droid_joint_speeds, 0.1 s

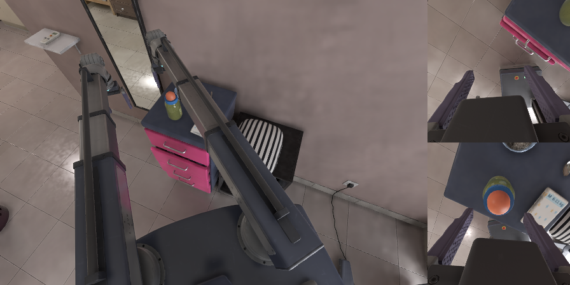R joints -10 189 189 0 -90 29, 817 -27 234, 0 0 -100, -31 -95 0, 80. L joints 3 128 155 0 -90 -3, 733 210 234, 0 0 -100, 0 -100 0, 80. Torso joints 932. Camera 27 -20 919, 50 -16 -85, -30 -95 0

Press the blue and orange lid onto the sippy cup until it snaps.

done
